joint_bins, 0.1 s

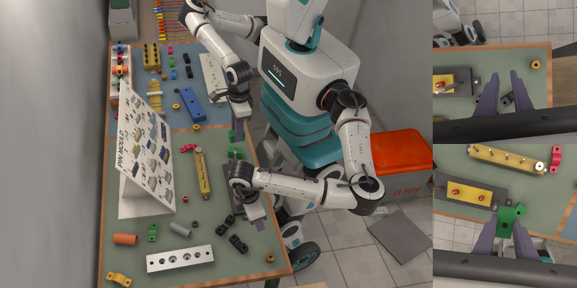R joints 115 7 -97 108 -67 79 -71, 312 38 164, 0 0 -100, -20 -98 0, 29. L joints 88 62 -86 101 97 -105 29, 395 343 98, -25 5 -97, 19 98 0, 23. Torso joints 366. Base. Camera 784 850 1110, -30 -62 -73, -90 44 0

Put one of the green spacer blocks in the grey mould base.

128 128 128 128 128 128 128 0 128 128 128 127 128 128 128 45 128 129 128 127
